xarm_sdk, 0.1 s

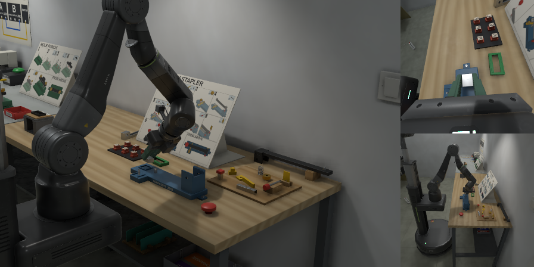R 425 74 65, -8 65 -75, 99 0 -11, 25. Base. Camera -596 -1212 668, 67 68 -30, 72 -70 2
arm.set_servo_cartesian([424.9, 74.0, 65.2, -171.9, -40.4, 84.8])
arm.set_gripper_position(192)
base.move(0.0, 0.0, 0.0)

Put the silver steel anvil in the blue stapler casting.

arm.set_servo_cartesian([417.4, 81.1, 56.5, -171.0, -40.8, 84.6])
arm.set_gripper_position(116)
